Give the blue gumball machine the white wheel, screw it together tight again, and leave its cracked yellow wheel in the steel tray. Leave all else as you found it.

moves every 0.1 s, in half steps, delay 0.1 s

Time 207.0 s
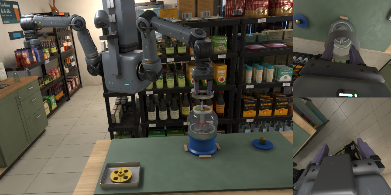C520 R329558592500600500414500552094e386507641 L564604512500600500400500500050e502512560

L502554504500472500500
L500536500500484500500
L499520499
L500510500
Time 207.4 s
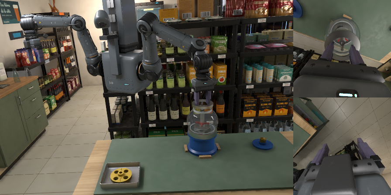C520 R329558592500600500414500552094e386507641 L564616513500600500402500481050e503515555

L501506501
L500504500
hold
hold
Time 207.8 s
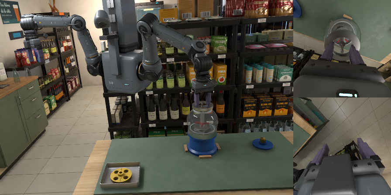C520 R329558592500600500414500552094e386507641 L564618513500600501402500481050e503516554

L501498499
L501500499
L500506500
L500514503
L500514503
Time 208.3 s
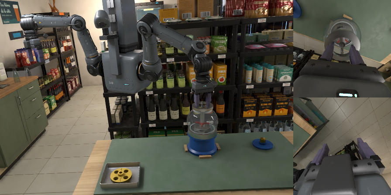C520 R329558592500600500414500552094e386507641 L564619513500600500402500481050e503516554

L500512500
L500508500
L500504500
hold
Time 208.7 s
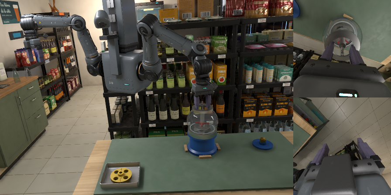C520 R329558592500600500414500552094e386507641 L564621513500600500402500481050e503517552

L500500500500500500490
L500500500500500500490
L500500500500500500490
hold
L500500500500500500490
L500500500500500500495
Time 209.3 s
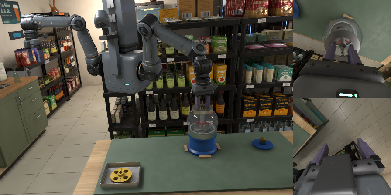C520 R329558592500600500414500552094e386507641 L564621513500600500402500481037e503517552

hold
hold
L500480500
L500456500500496500500
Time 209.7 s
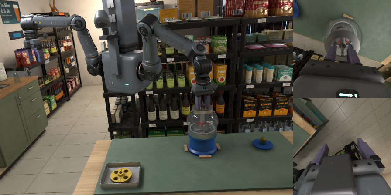C520 R329558592500600500414500552094e386507641 L564621514500600501402500481035e503517552

L501428499499484499500
L503414500500472500514
L520418499500468500500e513480536
L541438500500466500500e527494512
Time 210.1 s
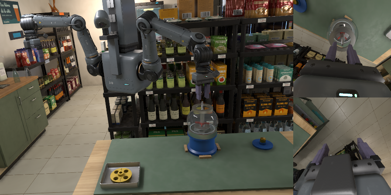C520 R329558592500600500414500552094e386507641 L565605513500600500406500467035e502513560

L559470498500464500500e545504493
L571502498500466500500
L576534498500466500500
L579560497500466500500
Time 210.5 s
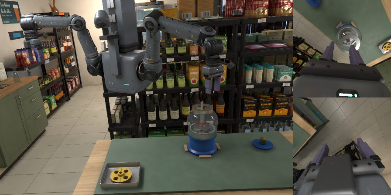C520 R329558592500600500414500552094e386507641 L578600513500600500418500443049e511513560

L579572497500466500500
L579574497500466500500
L579574497499466499500
L579576497499466499500e572552467
